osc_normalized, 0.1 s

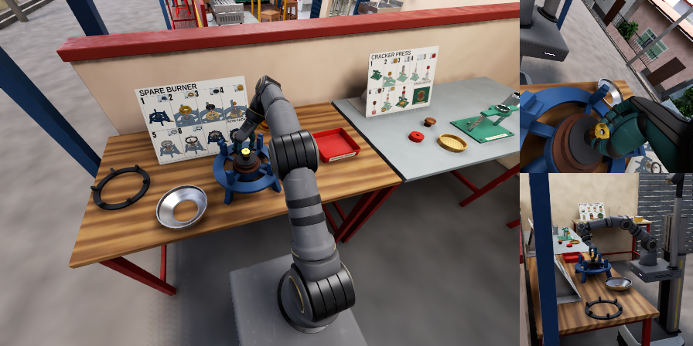R 517 50 965, 0 0 -100, -39 92 0, 22, tips 13 22 104, 17 57 105, 4 56 105. Base. Camera 15 138 1456, 61 -17 -77, -27 -96 0

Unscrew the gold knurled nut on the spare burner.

[0.000, 0.000, 0.000, -0.005, -0.008, 0.008, 0.82, 0.000, 0.000, 0.000, 0.000, 0.000, 0.000, 0.000, 0.000, 0.000, 0.000, 0.000, 0.000]
